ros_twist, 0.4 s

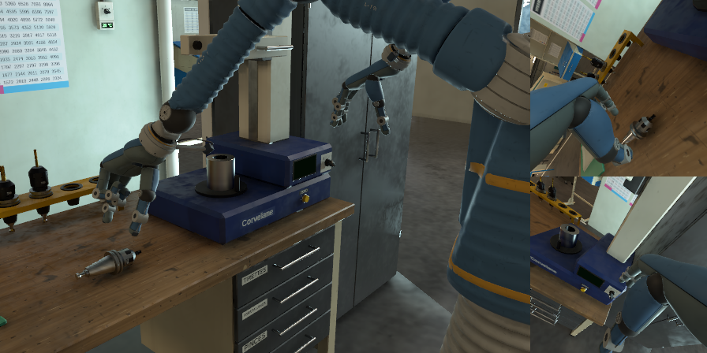R 618 -213 307, 0 0 -100, 100 0 0, 154, tips 26 -17 196, 37 167 199, 7 168 200, -22 168 194. L 832 548 148, -2 39 -92, -100 0 3, 60, tips 27 -16 198, 27 -134 200, 11 -70 120, -19 -65 106. Camera -203 1181 636, 63 -71 -31, -75 -66 1

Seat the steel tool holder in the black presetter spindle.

right_twist: {linear: {x: 0.000, y: 0.000, z: 0.000}, angular: {x: 0.00, y: 0.00, z: 0.00}}
right_gripper: {position: 0.154}
right_thumb: {thumb_x: 0.000, thumb_y: 0.000, thumb_z: 0.000}
right_index: {index_x: 0.000, index_y: 0.000, index_z: 0.000}
right_middle: {middle_x: 0.000, middle_y: 0.000, middle_z: 0.000}
right_ring: {ring_x: 0.000, ring_y: 0.000, ring_z: 0.000}
left_twist: {linear: {x: 0.023, y: 0.025, z: -0.087}, angular: {x: 0.10, y: 0.01, z: 0.00}}
left_gripper: {position: 0.060}
left_thumb: {thumb_x: 0.000, thumb_y: 0.000, thumb_z: 0.000}
left_index: {index_x: 0.000, index_y: 0.000, index_z: 0.000}
left_middle: {middle_x: 0.000, middle_y: 0.000, middle_z: 0.000}
left_ring: {ring_x: 0.000, ring_y: 0.000, ring_z: 0.000}
